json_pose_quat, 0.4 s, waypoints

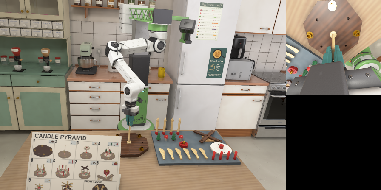R 734 -294 168, 0 0 -100, -74 -67 0, 9. Base. Camera 1909 -623 834, -88 30 -36, 30 95 6
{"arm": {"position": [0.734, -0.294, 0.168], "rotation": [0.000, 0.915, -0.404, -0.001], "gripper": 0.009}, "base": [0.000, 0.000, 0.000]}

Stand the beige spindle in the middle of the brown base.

{"arm": {"position": [0.734, -0.294, 0.169], "gripper": 0.026}}
